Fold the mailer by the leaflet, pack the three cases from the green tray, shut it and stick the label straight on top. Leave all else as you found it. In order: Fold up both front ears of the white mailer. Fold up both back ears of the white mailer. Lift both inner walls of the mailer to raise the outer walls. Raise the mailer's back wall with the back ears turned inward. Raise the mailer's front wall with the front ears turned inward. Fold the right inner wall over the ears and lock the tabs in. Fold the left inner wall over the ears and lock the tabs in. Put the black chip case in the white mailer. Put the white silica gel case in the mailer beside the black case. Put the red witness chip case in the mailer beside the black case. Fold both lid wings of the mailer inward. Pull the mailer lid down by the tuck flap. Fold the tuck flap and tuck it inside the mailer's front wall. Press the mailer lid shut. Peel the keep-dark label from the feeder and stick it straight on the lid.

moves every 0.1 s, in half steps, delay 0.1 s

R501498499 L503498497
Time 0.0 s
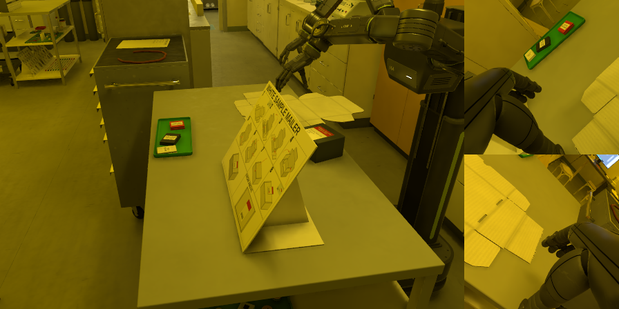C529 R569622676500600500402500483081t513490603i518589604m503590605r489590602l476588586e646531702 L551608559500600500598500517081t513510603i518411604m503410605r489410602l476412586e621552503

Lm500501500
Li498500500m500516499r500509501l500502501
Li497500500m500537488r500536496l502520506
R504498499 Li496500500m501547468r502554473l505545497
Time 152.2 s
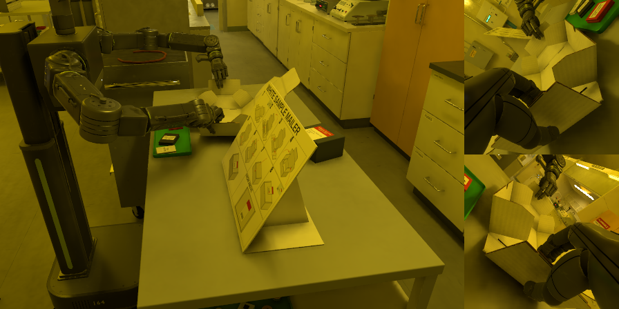C529 R484639546524589538511459590021t513522604i520556605m506556605r492534556l482533550e420592459 L486635645520595475491527596019t513477605i520445606m505445606r492466555l482467550e404593686

Rt500503500i500495500m500495500 Lt500494500i500506500m500506500
Rt500503500i500495500m500495500 Lt500495500i500506500m500506500
Ri500495500m500495500 Lt500495500i500506500m500506500
Rt500503501i500494500m500494500 Lt500494499i500507499m500506499
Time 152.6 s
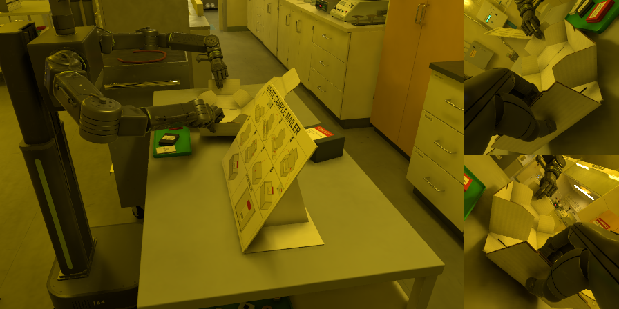C529 R484639546524589538511459590011t513526604i520550606m506550605r492534556l482533550e420592459 L486635645520595475491527596004t513469605i520452606m505453606r492466555l482467550e404593686

Rt499503501i500494500m500494500 Lt500496499i500504499m500502499
Rt499504500i500494500m500494500 Lt502483493i498508497m500509495r499500499l500500499
Rt500506500 Lt504468482i496514493m499516490r499500498l501500498
Rt500507499m500498499 Lt507460472i495519489m498521486
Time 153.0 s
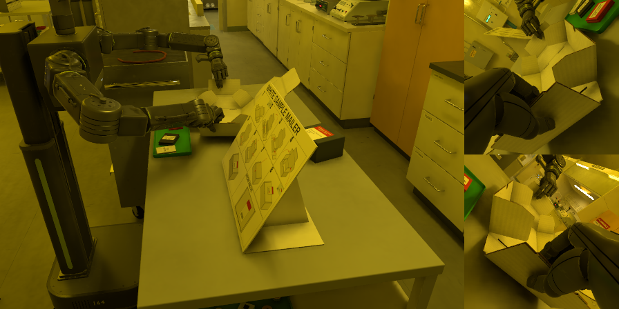C529 R484639546524589538511459590001t512529605i520543606m506543606r492534556l482533550e420592459 L486635645520595475491527596000t513466604i521456605m506455606r492466554l482467549e404593686

Rt501510497i498495498m499495497r500500499 L497498500t506462473m497521485r500500498l501500498
Rt503526488i496487494m498487492r500500498l500500498 Lt507462473i492519489m498522485r500500498l501500498
Rt506537476i494480489m497480486r500500497 Lr500500498
Rt507539473i494479488m497478485l501500498 Lr500500498l500500498
Rt507539473i494478487r500500498l501500498
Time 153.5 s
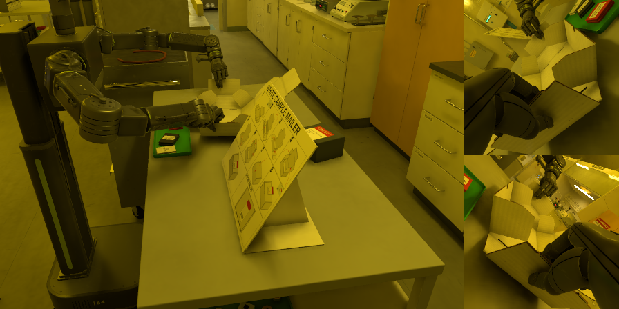C529 R484639546524589538511459590000t512533604i519542605m506543605r492534554l482533549e420592459 L486635645520595475491528596000t512465604i520457605m505455605r492466552l483467547e404593686

Rr500500498 Li494520488r500500498l500500498
Rm497478484r500500498l500500498
Rr500500498l500500498 Lr500499498l500499498
hold
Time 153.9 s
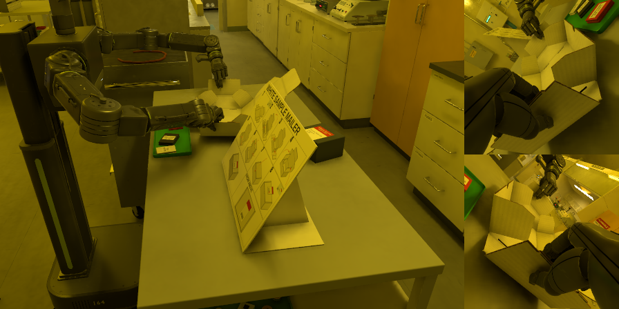C529 R484639546524589538511459590000t512533604i520541605m506543605r492534551l482533546e420592459 L486635645520595475491528596000t512465604i520457605m505455605r492466549l482467545e404593686

R497492506503500500500r500500498l500500498 L496498498493500498500
R498482518509498497500 L497494494480502497500
R499472531513498496500 L496490490470504495500r500499499l500499499
R499466542513498496500r500501498l500501499 L498486483463506493500
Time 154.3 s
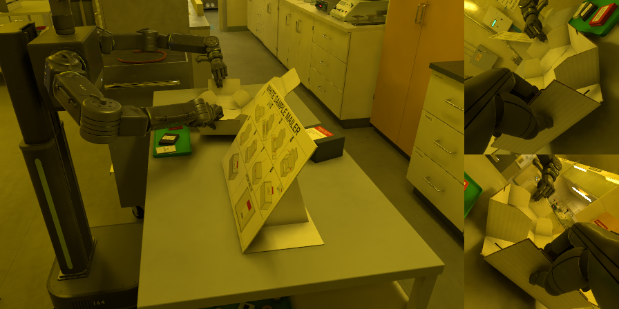C529 R483637548524588541510456589000t512533604i520541605m505543606r492533549l482533544e420592459 L486635644521592468492534594000t512465604i520457605m505455605r492466548l482466544e404594686

R500464544510498499500 L496480476468506495500
R499466542 L498476469
R499470542t509539473i493480488r499501499l500501499 L497476462
R500474544e526484519 L497476459e503490500
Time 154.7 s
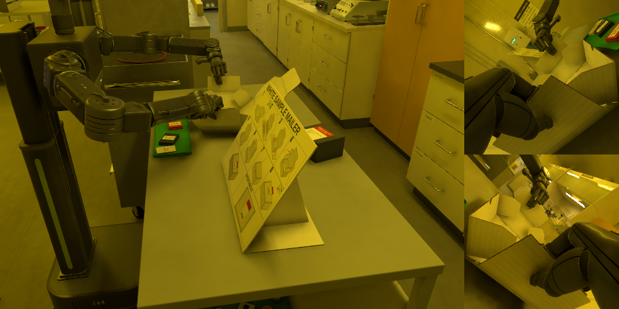C529 R484630554525586545509452587000t510532604i520540605m505542605r492534548l482534543e422592461 L485630640523586454496548588000t512465604i520457605m505455606r492465547l482465543e404598685

R499476548499500501500 L496476455501502501500
R500480552490500501500 L497478450508500503500
R498482554482502504500 L497480450520498503500
R499484551470504506500 L497482450531496504500
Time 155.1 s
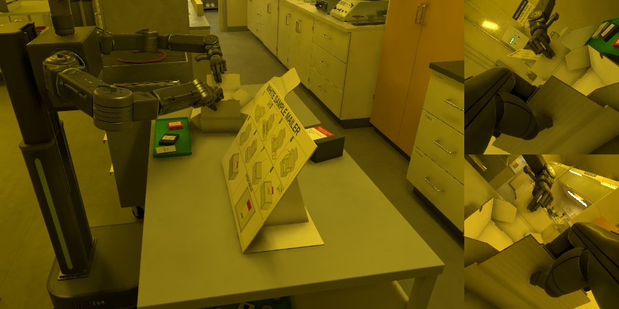C529 R484626562524588541510455589000t511533603i520540605m505543606r491535547l482535543e427587464 L485626633522588457495545589000t512464603i520457605m505455606r492465547l482465543e405595685

R499488545463506507500e548404559 L497484456537494504500t509463474i494521488m498523483r500499499
R499490542460508507500e546398572 L497486459540492504500
R499492537462508506500 L495490463537492504500
R499494531466508505500t510538474m497477483r500501500 L495494466531494504500
